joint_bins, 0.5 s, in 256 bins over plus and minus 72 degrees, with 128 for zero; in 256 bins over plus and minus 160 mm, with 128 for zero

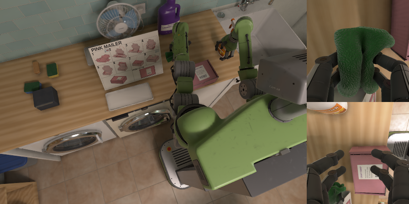R joints 12 -20 96 41 57 -142 -136, 508 -282 1092, 12 0 -99, -99 1 -12, 50, tips 18 -33 147, 18 33 147, -18 33 147, -18 -33 147. L joints -23 54 21 10 32 -103 47, 646 -37 982, 0 0 -100, -99 14 0, 11, tips 18 18 145, 18 -9 144, -18 -14 145, -18 15 145. Torso joints 816. Base. Camera 10 376 2021, 34 -15 -93, -35 -94 2

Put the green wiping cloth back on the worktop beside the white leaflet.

128 128 128 128 128 128 128 101 128 128 128 128 128 128 128 128 128 128 128 128 129 129 116 131 123 138 123 0 127 123 125 128 134 123 128 134 123 128 121 123 128 128 128 128
